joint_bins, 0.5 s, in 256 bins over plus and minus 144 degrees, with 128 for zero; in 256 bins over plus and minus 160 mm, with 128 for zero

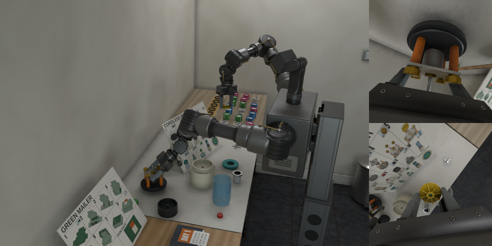R joints 138 42 -123 121 -75 30 23, 442 -310 322, 0 0 -100, -64 -76 0, 53. L joints 94 -4 -132 73 -73 -28 -149, 681 168 88, 60 44 -67, -60 80 -1, 84. Torso joints 741. Base. Camera -74 1559 1092, 35 -84 -42, -92 -38 0

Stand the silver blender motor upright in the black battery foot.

128 128 128 128 128 128 128 111 128 128 128 127 128 128 127 171 128 128 128 128
